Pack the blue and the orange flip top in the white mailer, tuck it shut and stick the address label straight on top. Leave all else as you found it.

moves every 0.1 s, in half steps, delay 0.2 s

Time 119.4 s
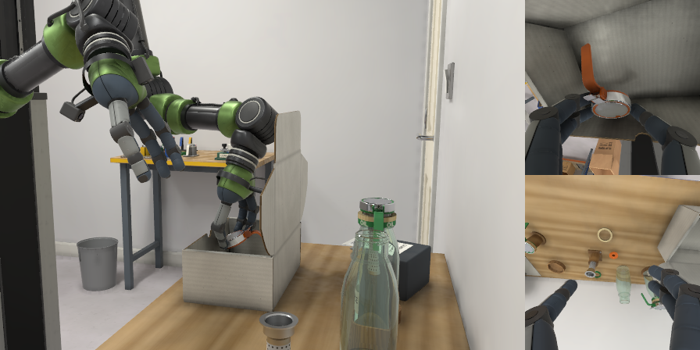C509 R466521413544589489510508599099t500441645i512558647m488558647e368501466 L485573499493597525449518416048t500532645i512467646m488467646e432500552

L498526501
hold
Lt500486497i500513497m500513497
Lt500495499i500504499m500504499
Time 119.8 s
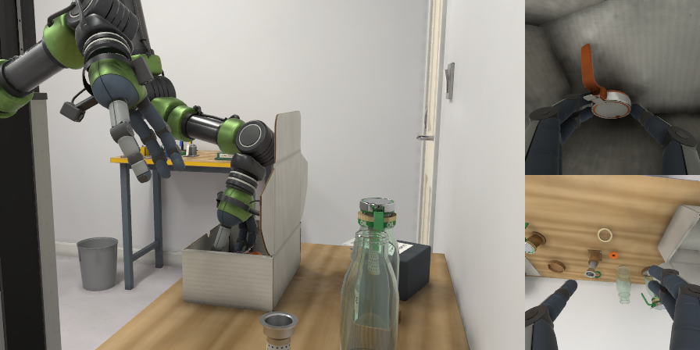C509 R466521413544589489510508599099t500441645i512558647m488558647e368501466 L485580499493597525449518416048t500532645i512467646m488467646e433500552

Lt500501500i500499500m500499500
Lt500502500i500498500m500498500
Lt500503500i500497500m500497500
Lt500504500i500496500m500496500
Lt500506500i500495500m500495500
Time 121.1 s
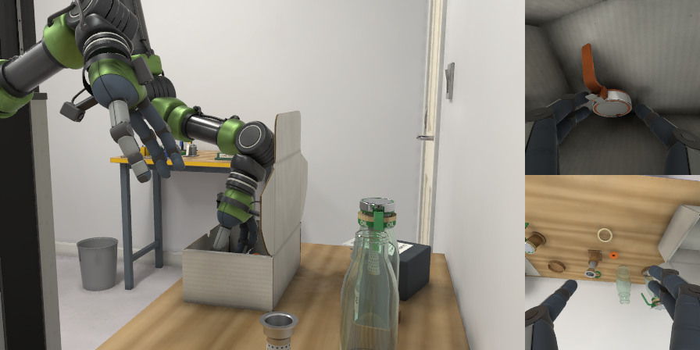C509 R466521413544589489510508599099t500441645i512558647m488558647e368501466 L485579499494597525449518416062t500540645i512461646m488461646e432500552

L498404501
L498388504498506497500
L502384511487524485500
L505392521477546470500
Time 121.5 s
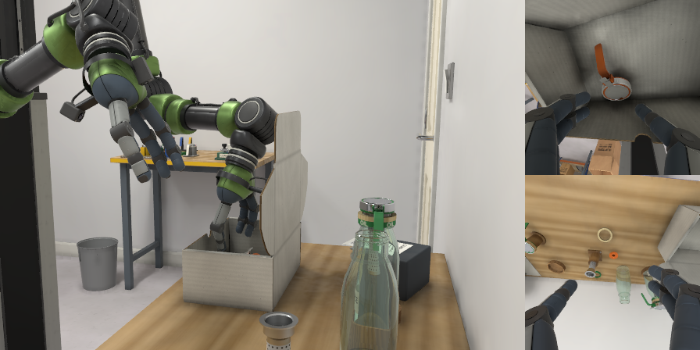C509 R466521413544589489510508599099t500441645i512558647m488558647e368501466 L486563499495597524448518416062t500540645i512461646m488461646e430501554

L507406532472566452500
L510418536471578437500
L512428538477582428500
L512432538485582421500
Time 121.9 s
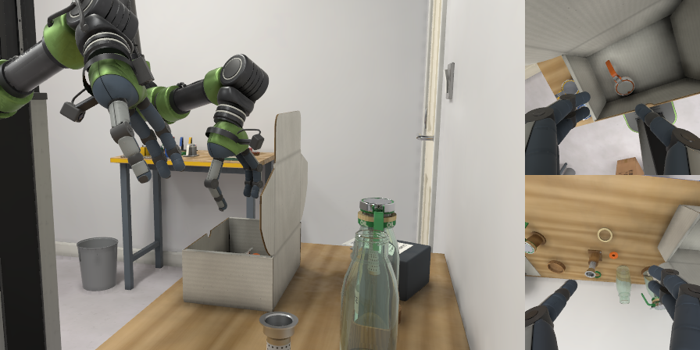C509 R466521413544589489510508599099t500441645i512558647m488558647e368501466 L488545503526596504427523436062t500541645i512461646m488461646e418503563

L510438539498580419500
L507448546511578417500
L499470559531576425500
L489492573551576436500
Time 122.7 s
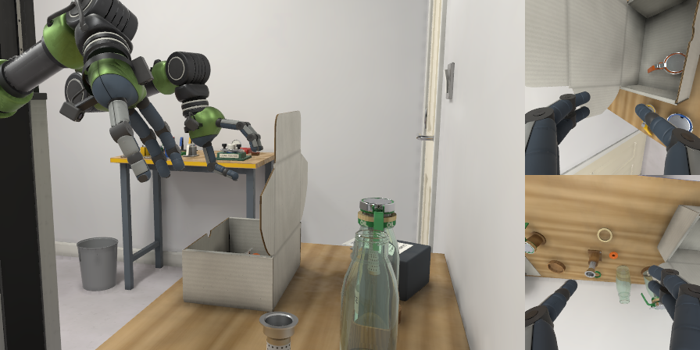C509 R466521413544589489510508599099t500441645i512558647m488558647e368501466 L488535524572561468449579534063t500541645i512461646m488461646e387497585

L462570594585568500500
L462572594583570504500
L462572594579574506500
L463570591577580506500t500503500i500496500m500497500
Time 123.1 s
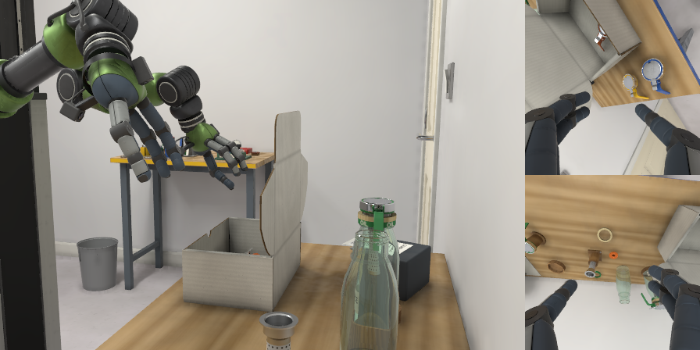C509 R466521413544589489510508599099t500441645i512558647m488558647e368501466 L482547541561575475478547586063t500541645i512461646m488461646e381493589

L468564578572584509500
L478558556570588513500
L495544521566592515500
L509530489561596519500
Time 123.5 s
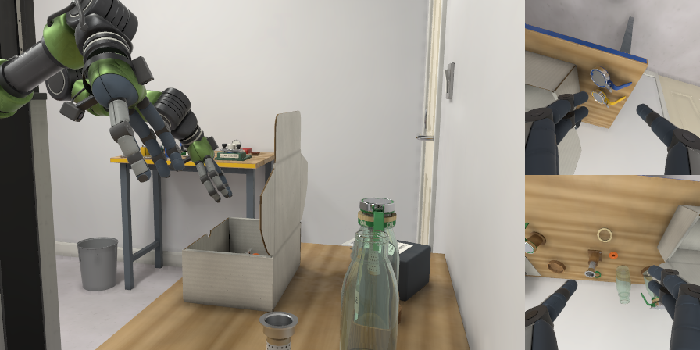C509 R466521413544589489510508599099t500441645i512558647m488558647e368501466 L476559556545588484527503596068t500543645i512458646m488458646e374490590

L524516454555598520500
L535506435550598524500
L537500424544598526500
L536498425538594527500
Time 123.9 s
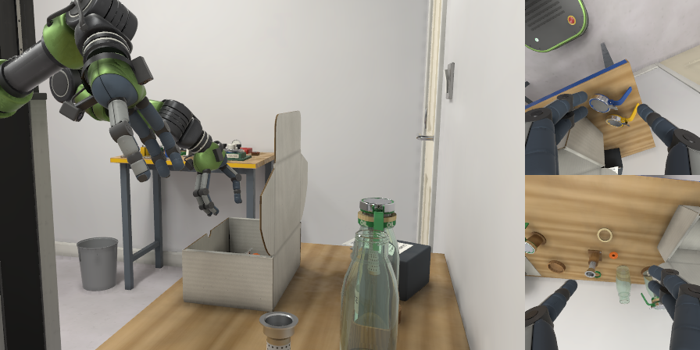C509 R466521413544589488510508599099t500441645i512558647m488558647e368501466 L479564550526596496578481559068t500543645i512458646m488458646e381493589

L530498441527576522500
L521498459516554516500
L510498479507528510500
L503498493502512503500
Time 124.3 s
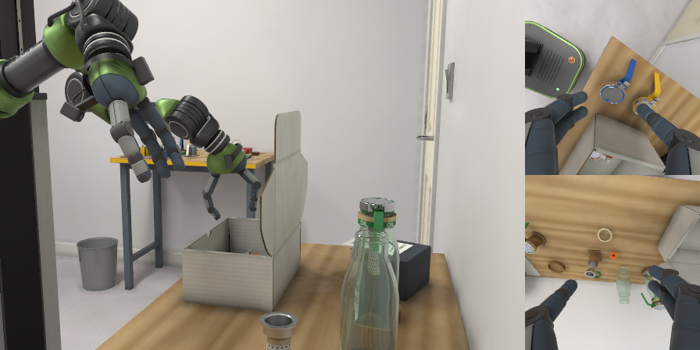C509 R466521413544589489510508599099t500441645i512558647m488558647e368501466 L484564539512599506599487511068t500543645i512457646m488458646e390498583

hold
hold
hold
L498508501
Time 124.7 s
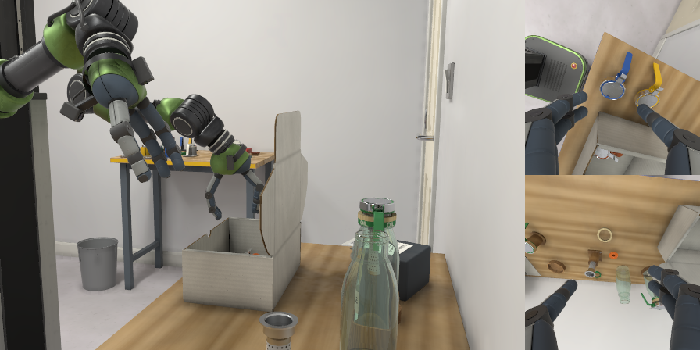C509 R466521413544589489510508599099t500441645i512558647m488558647e368501466 L485564538511599507599488505068t500543645i512457646m488458646e391498582

L501520504
L505538507
L506554508501502502500
L507558507
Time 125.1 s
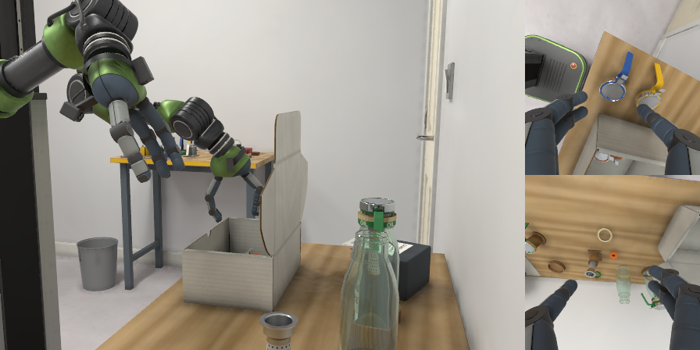C509 R466521413544589489510508599099t500441645i512558647m488558647e368501466 L485567539511599506599488506068t500543645i512457646m488458646e391498582

L507556507
L506550505
L503546505
L501534502
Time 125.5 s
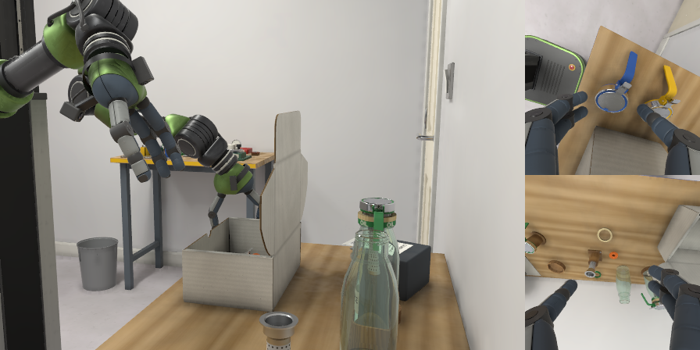C509 R466521413544589489510508599099t500441645i512558647m488558647e368501466 L487577540510599507599489504068t500543645i512457646m488458646e393499579

L501522502
L500512500
hold
L498500501
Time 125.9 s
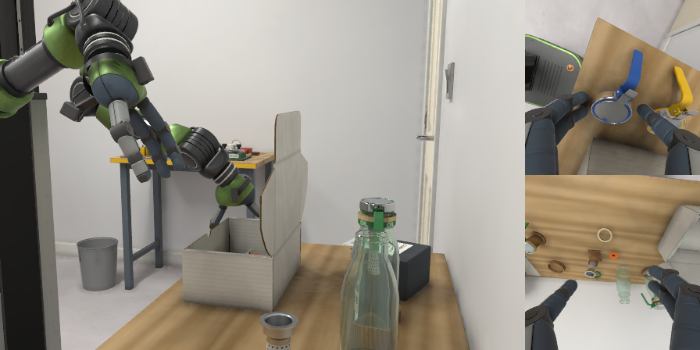C509 R466521413544589489510508599099t500441645i512558647m488558647e368501466 L487583540511599507599489504068t500543645i512457646m488458646e395500578

Lt500495500i500504500m500504500
Li500505500m500505500
Lt500495500i500505500m500505500
Lt500495500i500505500m500505500
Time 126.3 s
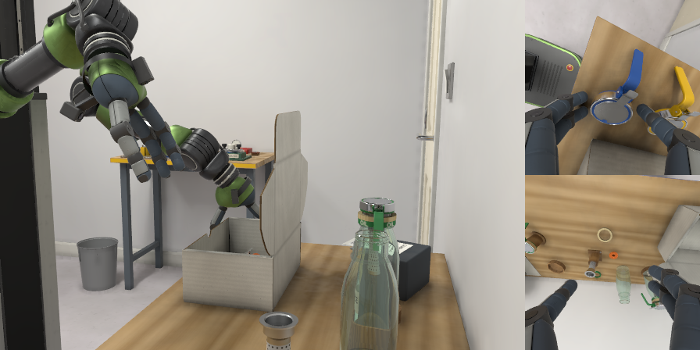C509 R466521413544589489510508599099t500441645i512558647m488558647e368501466 L487583540511599507599489504063t500540645i512460646m488461646e395500578

Lt500495500i500505500m500505500
Lt500495500i500505500m500505500
Lt500496500i500505500m500505500
Lt500500501i500505500m500500501
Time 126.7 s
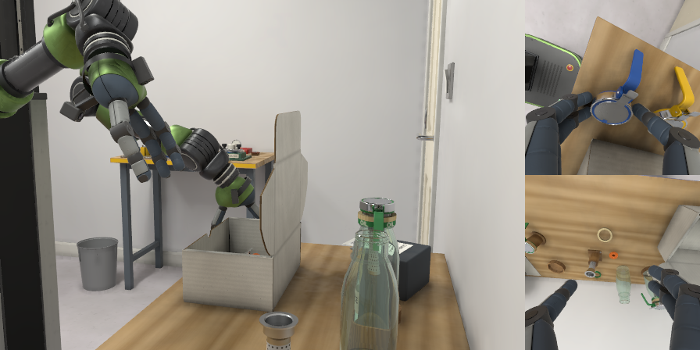C509 R466521413544589489510508599099t500441645i512558647m488558647e368501466 L487583540511599507599489504052t500535645i512466646m488466646e395500578

Li500501500
Lt500492499i500504499m500506499
Lt500483496i500510498m500512497
Lt500479494i500514497m500516496
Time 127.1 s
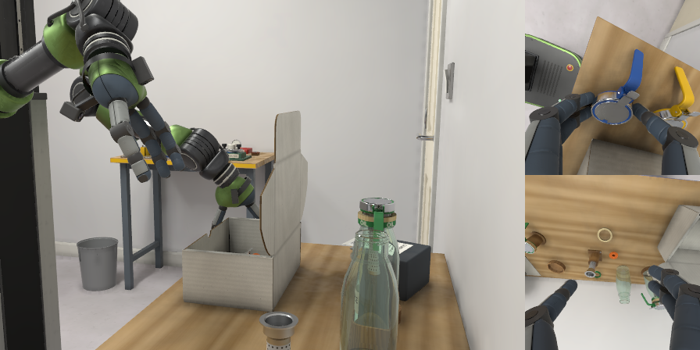C509 R466521413544589489510508599099t500441645i512558647m488558647e368501466 L487583540511599507599489504050t500534646i512467646m488467647e395500578

Li500515497
L497490499t500481495i500516497m500517497
L497478499
L493460497
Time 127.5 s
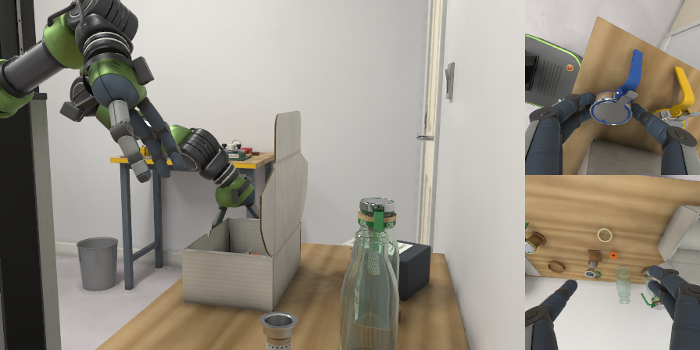C509 R466521413544589489510508599099t500441645i512558647m488558647e368501466 L487582540511599507599489504047t500532645i512468646m488468647e394500578

L488440493
L477418487
L467400477
L464396462
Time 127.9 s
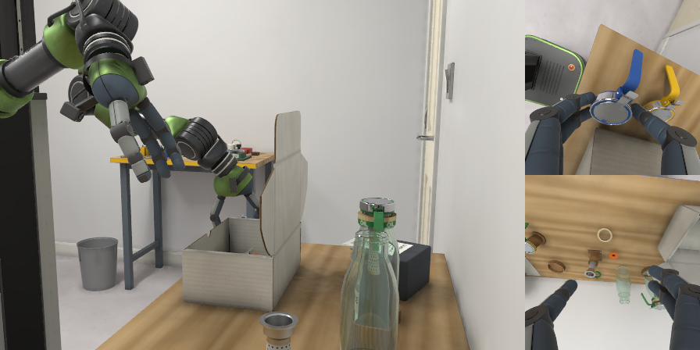C509 R466521413544589489510508599099t500441645i512558647m488558647e368501466 L485573539511599507599489504047t500532645i512468646m488468647e392499581

L468402447
L485428421
L500456398
L513482384
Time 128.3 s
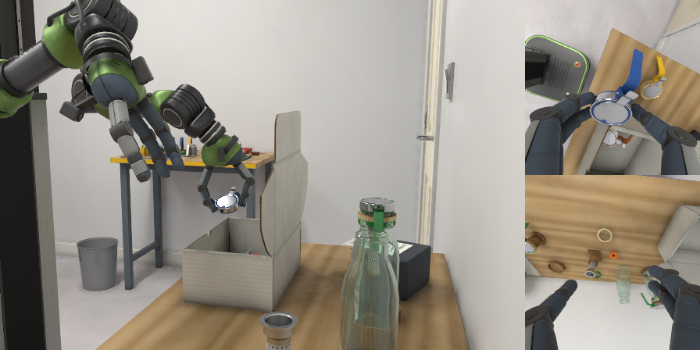C509 R466521413544589488510508599099t500441645i512558647m488558647e368501466 L480555530511599507599489504047t500532645i512468646m488468647e395499585

L520494380
L524500379498498501500
L524500379
L522500380
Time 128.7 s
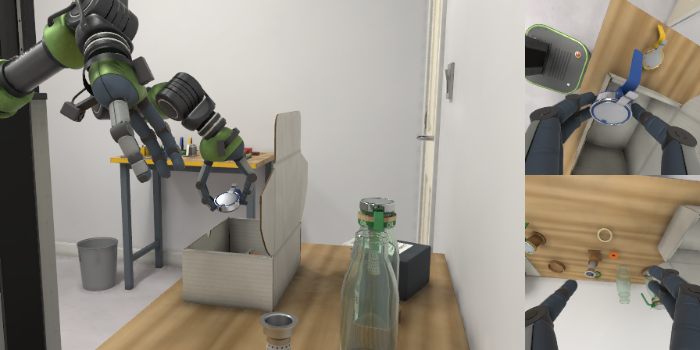C509 R466521413544589488510508599099t500441645i512558647m488558647e368501466 L483553508511599507599489505047t500532645i512468646m488468647e409502573

L522500380
L522502383
L520500392
L514500415
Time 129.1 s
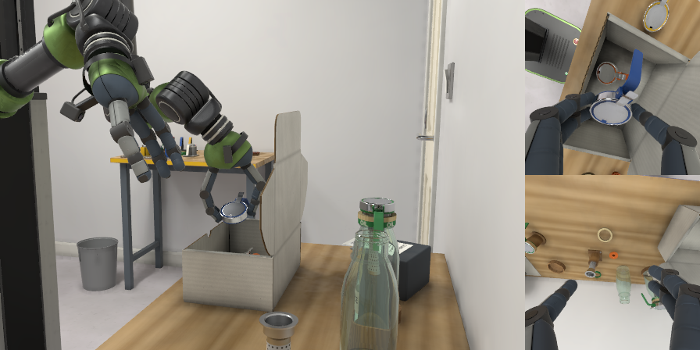C509 R466521413544589488510508599099t500441645i512558647m488558647e368501466 L488554486510599507599489505047t500532645i512468646m488468647e421502556

L509498443
L505498472
L502498492
hold
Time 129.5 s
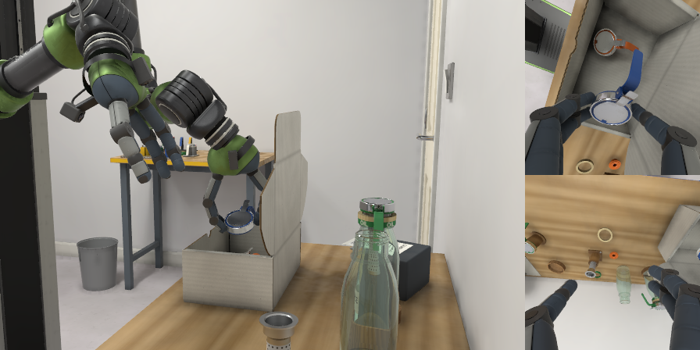C509 R466521412544589489510508599099t500441645i512558647m488558647e368501466 L490554473510599507599489505047t500532645i512468646m488468647e426500545

hold
hold
L501512502
L501528502
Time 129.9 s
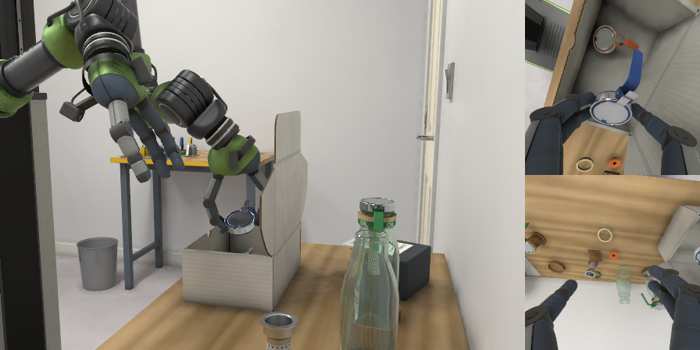C509 R466521413544589489510508599099t500441645i512558647m488558647e368501466 L490554473510599506599489505047t500532645i512468646m488468647e426500545

L501554502
L499578503
L499594503
Rt500504500i500496500m500496500 L499598503
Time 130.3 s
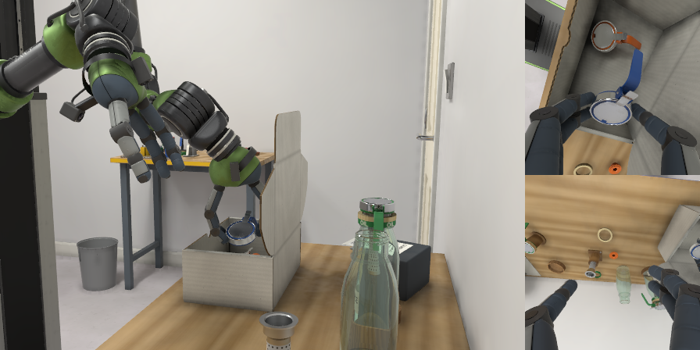C509 R466521413544589489510508599099t500441645i512558647m488558647e368501466 L491563473510599507599489505047t500532645i512468646m488468647e427499544

R499498503500498500500t500512500i500488500m500488500 L499582503
R501498504t500512500i500488500m500488500 L498562501
R505498507499494503500t500512500i500488500m500488500 L498540501
R507498510498492504500t500512500i500488500m500488500 L498524501
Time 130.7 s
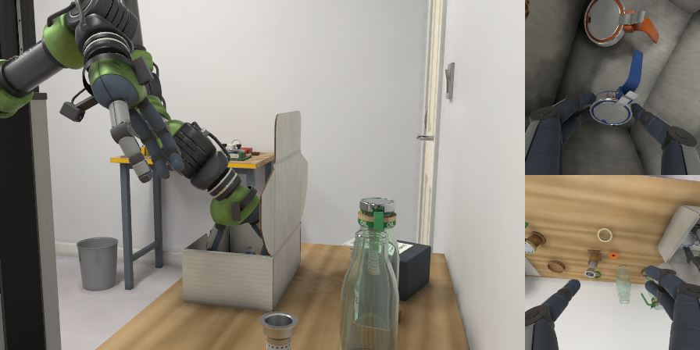C509 R466521413544589489509508599081t500451646i512548647m488548647e368501466 L491578473510599507599489505047t500532645i512468646m488468647e428498541

R511500512499488506500t500512500i500488500m500488500
R513500513499486506500t500512500i500488500m500488500 L498504504t500485497i500512498m500512498
R511498509498488504500t500512500i500488500m500488500 Lt500495499i500504499m500504499
Rt500512500i500488500m500488500 Lt500501500i500499500m500499500
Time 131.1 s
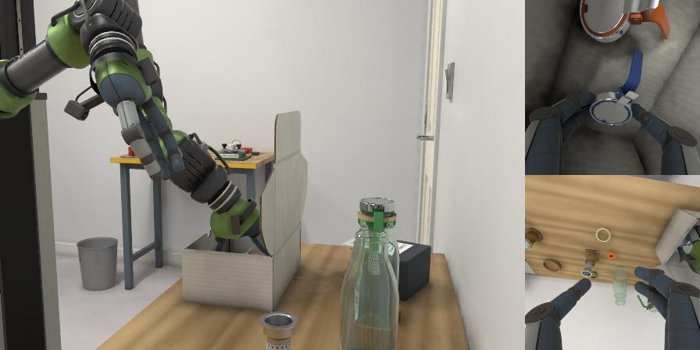C509 R468521414541591491503509600053t500465646i512535647m488535647e369501465 L491582473510599506599489505047t500532645i512468646m488468647e429498540

Rt500502500i500498500m500498500 L498498501t500502500i500498500m500498500
Rt500510497i500492498m500492498 Lt500503500i500497500m500497500
Rt500502500i500498500m500498500 Lt500504500i500496500m500496500
Rt500510497i500492498m500492498 Lt500506500i500495500m500495500
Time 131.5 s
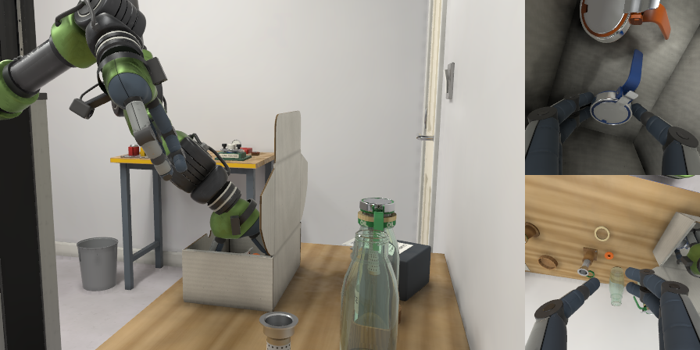C509 R469521415541591492500509600035t500474645i512526646m488526646e370501465 L491582473510599506599489505052t500535645i512466646m488465647e429498540

Rt500500501i500499501m500499501
Rt500504499i500497499m500497499
Rt500510497i500491498m500491498
R501498504500498500500t500501500i500499500m500499500 L498496501
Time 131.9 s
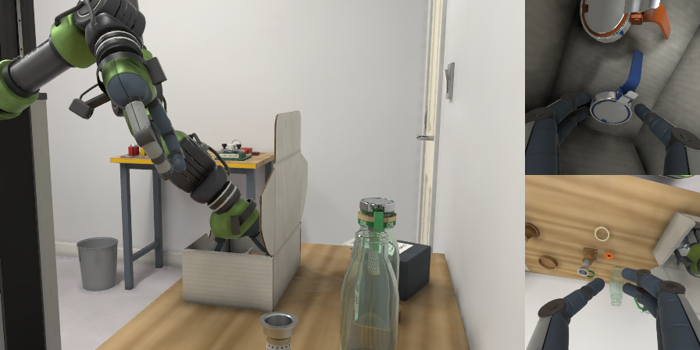C509 R469521415541591492500509600025t500480644i512521646m488521646e370501465 L491582473510599506599489505062t500540645i512461646m488461647e429498540

R519500516497482507500t500505499i500495499m500495499 L498488501
R536500528496464512500t500492503i500504502m500504502 L498474501
R541500532496456515500 L499452503
R538498530496460512500 L499430503
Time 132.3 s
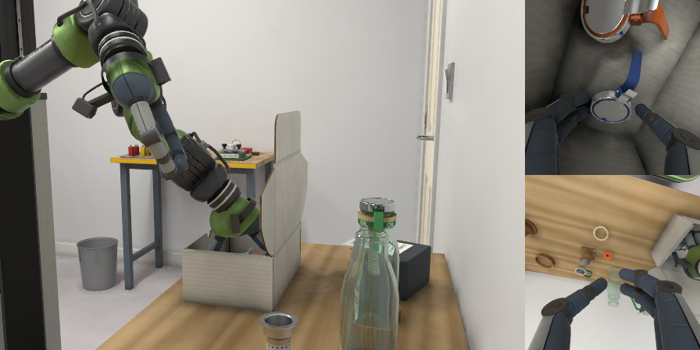C509 R472521417538592495490510599016t500484643i512517645m488517645e372502464 L491580473510599506599489505063t500540645i512461646m488461647e428498541

R533498526500466510500 L499406503
R530498526498468508500i500501500m500501500 L496390508t500496500i500504500m500504499
R530498526500466507500 L486386526498500501500t500488500i500512500m500512499
R530500526500466507500 L476396550495502503500i500512500m500512500
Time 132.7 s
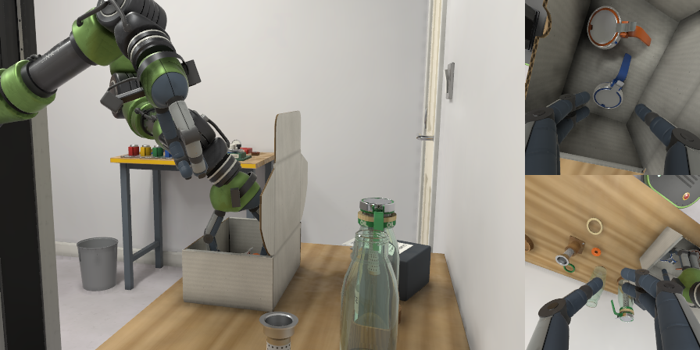C509 R479522422532595502466510593025t500478645i512520647m488520647e378502462 L491564473511599506599489505061t500540645i512461646m488461647e426500544

R531500525500466507500 L467410576492502503500t500488500i500512500m500512500
R533498526500468507500 L461422592491504504500t500499500i500501500m500500501
R533498526502468506500 L459430599489504505500t500495499i500504499m500504499
R531498525502466506500 L461432602487504506500t500498500i500503500m500503500
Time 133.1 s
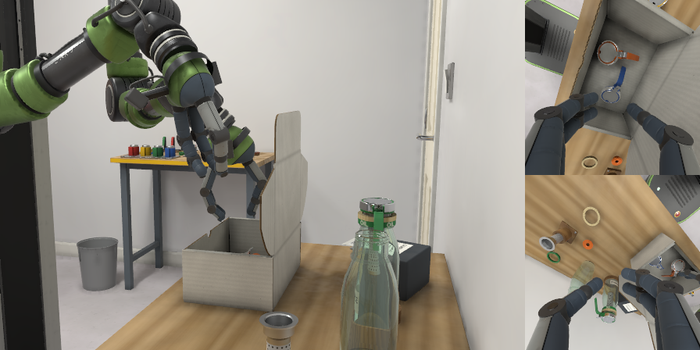C509 R485522426526596508446508584026t500478645i512521647m488521647e384503460 L486547485509600501599491504036t500527645i512474647m488473647e420502557

R530500523503466505500 L476434603486504505500t500496501i500505500m500505500
R530500523503466505500 L495436603486504505500t500497501m500504501
R530500523504468502500 L531442595486506505500t500496499i500503499m500504499
R530500523504468502500 L563452585487506506500t500488496i500509498m500510497
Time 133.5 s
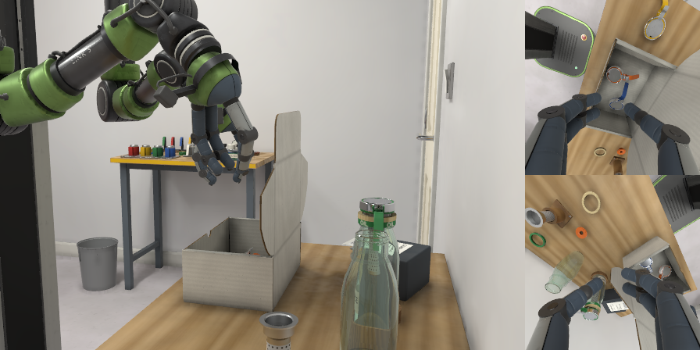C509 R490522431520597514429504571026t500478645i512521647m488521647e391503458 L481535503506600492600494502030t500524646i512477646m488477647e409502573

R526500521504470502500 L590464572489504505500t500497499i500502500m500503499
R525500519504472502500 L604472560488504503500t500494499i500504499m500505499
R520500515504478502500 L611476552488504503500t500505502i500497501m500496501
R519498514503480501500 L612478550489504502500t500505502i500497501m500496501
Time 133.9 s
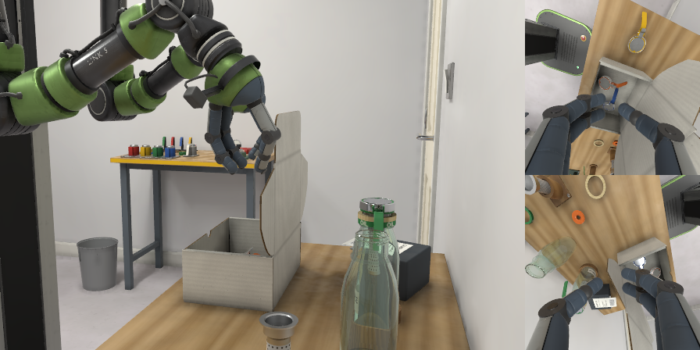C509 R496522435515597520417501556026t500478645i512521647m488521647e397502456 L495528517501599484600498499018t500517644i512482645m488483645e409503570

R513498513503484501500 L609478549489504502500
R510498510503488501500 L600480548489502502500m500498501
R505498507502492499500 L579482538491502501500
R503498505502494499500 L554488526
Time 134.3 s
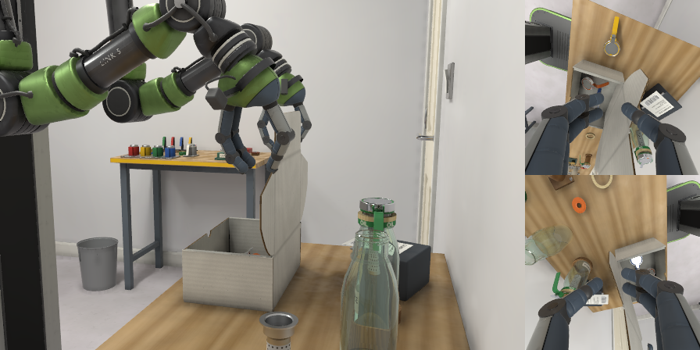C509 R499522437511597523411499546026t500478645i512521647m488521647e400502455 L516524525498597477600501497025t500522645i512480646m488479646e423502563

L528492512
L509496506499500498500
hold
hold
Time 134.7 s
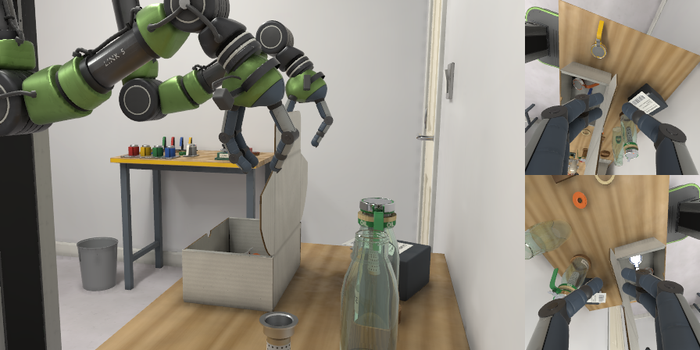C509 R500522438511597524410499544026t500478645i512521647m488521647e401502455 L523522529498597474600501496026t500522646i512479646m488479647e429502562

hold
R498510504 L498508497
R499522506500502500500 L497520492
R498538511497502499500 L495538489
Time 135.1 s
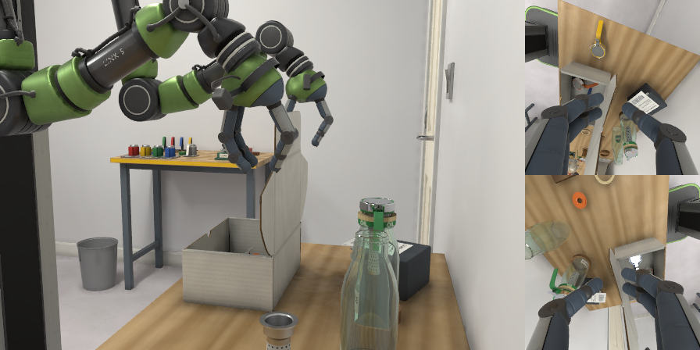C509 R500523438511596524410500544026t500478645i512521647m488521647e401502455 L523523529498597474600501496026t500522646i512479646m488479647e429502562

R499550513 L495552486501502497500
R500556514499502498500 L495558486
R503554515 L495554486
R503542512 L498540489
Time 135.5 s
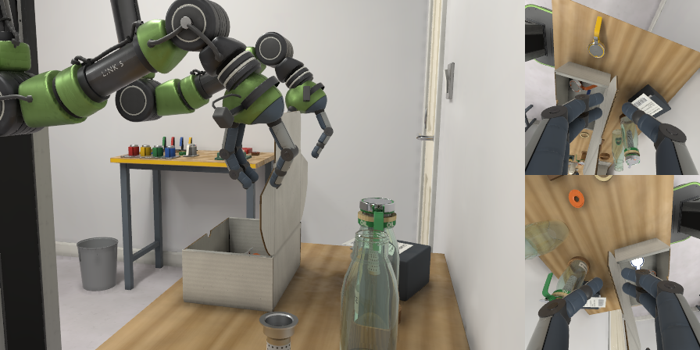C509 R500531440512597523411500545026t500478645i512521647m488521647e397502456 L523531526499597474600500496026t500522646i512479646m488479647e426502563

R503528508t500504500i500496500m500496500 L499526491t500496500i500504500m500504500
Rt500505500i500495500m500495500 L499514496t500495500m500505500
R498504501t500505500i500495500m500495500 Lt500495500i500505500m500505500
Rt500505500i500495500m500495500 Lt500495500i500505500m500505500
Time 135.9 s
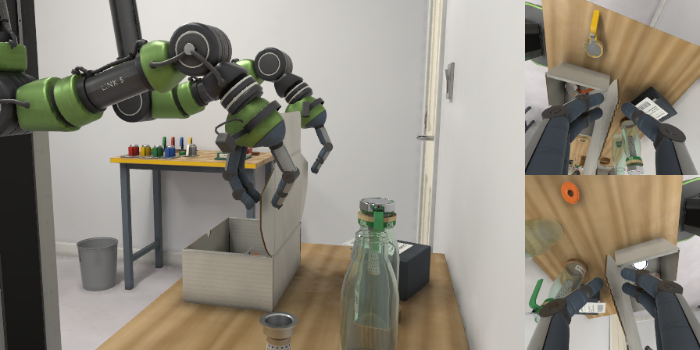C509 R501537442512597523411500545020t500481646i512518647m488518647e396502457 L523537525499597474600500495020t500519646i512482646m488481647e425502563

Rt500505500i500495500m500495500 Lt500495500i500505500m500505500
Rt500505500i500495500m500495500 Lt500495500i500505500m500505500
Rt500505500i500495500m500495500 Lt500495500i500505500m500505500
Rt500505500i500495500m500495500 Lt500495500i500505500m500505500
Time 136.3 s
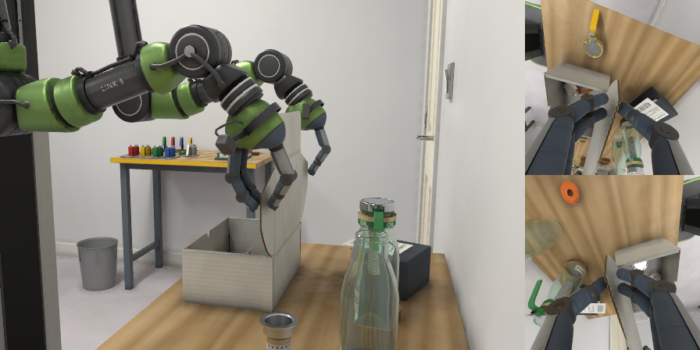C509 R501537442512597523411500545009t500486646i512512647m488512647e396502457 L523538525499597474600500495009t500513646i512487646m488487647e424502563

Rt500505500i500495500m500495500 Lt500495500i500505500m500505500
Rt500500499i500495500m500499500 Lt500499500i500505500m500501500
Rt500505498i500497499m500495498 Lt500498499i500501500m500502499
Rt500513493i500492495m500488494 Lt500490495i500505497m500509496
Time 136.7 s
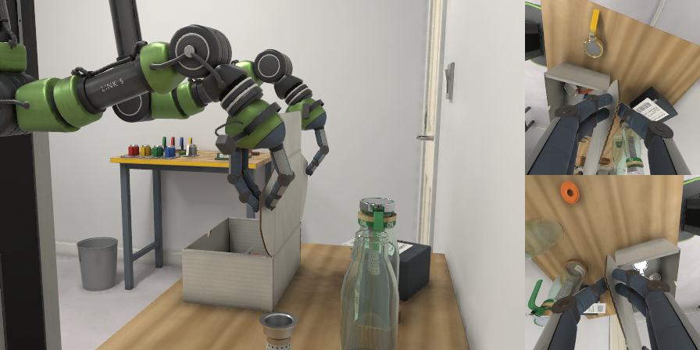C509 R501537442512597523411500545001t500490646i512507647m488510648e396502457 L523537525499597474600500495001t500510646i512493647m488489648e424502563

Rt500521489i500486492m500483491 Lt500482491i500511494m500515493
Rt500521488i500485492m500482491 Lt500478487i500516491m500520490
R497498499500502500500i500486493 L496498501500498500500t500479488i500515492m500519491
R491498501501510502500 L492498503499490503500
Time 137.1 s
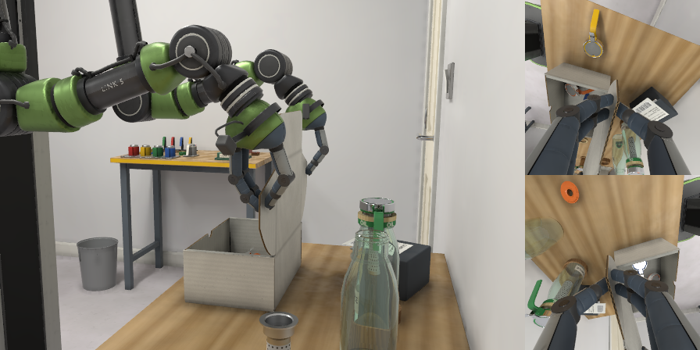C509 R501537442512597523411500545000t500492644i512505645m488508646e396502457 L523538525499597474600500495000t500507645i512494645m488491646e424502563

R485498506502520503500 L483498504499480506500t500480489
R477500509506530505500 L476498504497470507500
R472500512509536506500 L469498504496462508500
R470500516509542506500 L467498501494458509500
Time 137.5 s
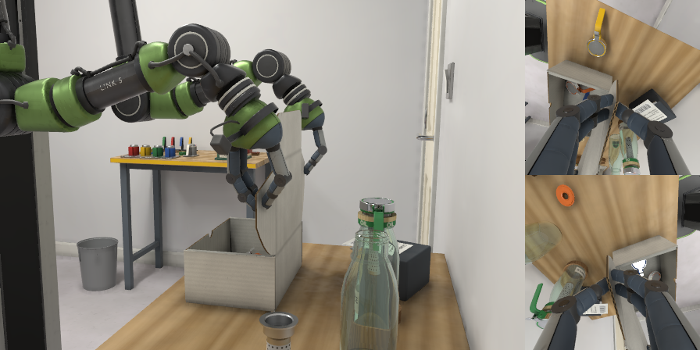C509 R499537442513596523416498554000t500492644i512505645m488508646e394502457 L521538525499596473600503506000t500507644i512494645m488491646e423502563

R472500519511544505500 L466500499494458509500
R473500524509544503500 L467500494494458509500
R474500525511542502500 L466500489493458507500
R476502529511542502500 L465502488490458507500
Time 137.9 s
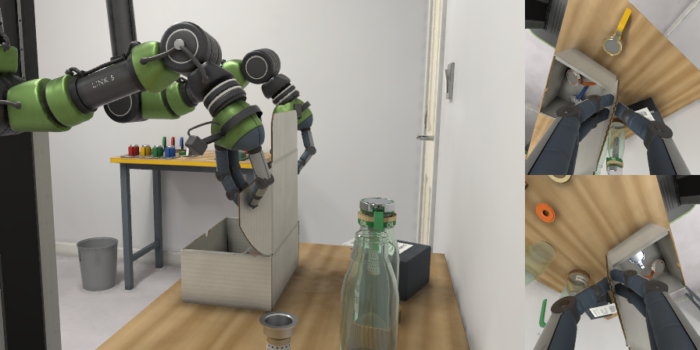C509 R494538445516595525434492574000t500492644i512505645m488508646e390503458 L515538525502595470595508531000t500507644i512494645m488491647e418503565

R479502529512542499500 L465502485490458507500
R481502532512542499500 L466502482489458505500
R481502532513542498500 L466502479489458505500
R485504535512542497500t500519490i500484492 L470502477486458505500
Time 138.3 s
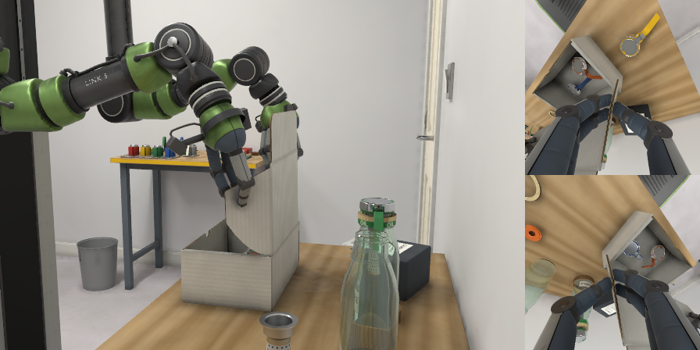C509 R490538450523594526456486588000t500493644i512506646m488507646e386503459 L509538523507594466583514555000t500507644i512493646m488492646e414503566

R486504536514542495500 L471504476485458503500
R489506537514540493500 L473506475484458501500i500518492m500516492
R492506537514540493500 L475506474484458501500
R493506536513544491500t500518491i500481491 L476504473486456500500t500481490i500519490
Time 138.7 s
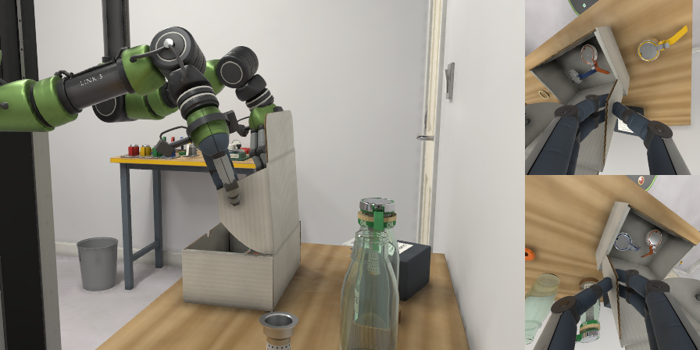C509 R488539456532591526480479596000t500493644i512508646m488506646e382503459 L505539519515591461565521573000t500506644i512492646m488493646e411503568

R493506536510546490500 L476506473486456497500
R487512531507536488500 L474512479487464492500
R478520525503522483500 L469520490488478486500
R471528518499510481500i500480489m500486493 L464526498492490481500i500521489m500515492
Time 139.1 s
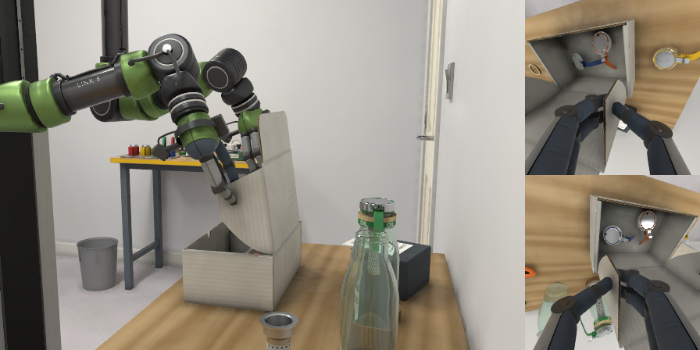C509 R487540461544587521505474596000t500493644i512508647m488506646e378502458 L501540515528587459543526586000t500506644i512491647m488494646e408502570

R467532515495502479500 L463532503494498480500
R467536513493496478500 L466536507495504479500
R468540510493494478500 L468540507495506479500
R473542506491494480500 L473542506497506478500
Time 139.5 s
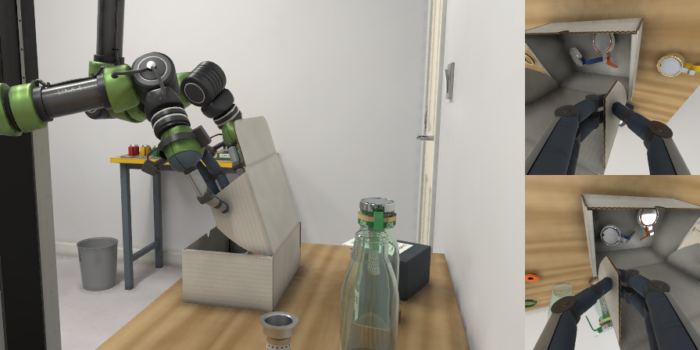C509 R482545463556581517507475597000t500493644i512508647m488506646e367501456 L496545515540581458542525587000t500506644i512491647m488494646e399501578

R476544507491494480500 L476544507500506478500
R478546507490494482500 L477546506500506478500
R482544505491494484500 L482544505499506481500t500483491i500522488
R486540505491494487500t500517492i500478488 L486540505500504483500
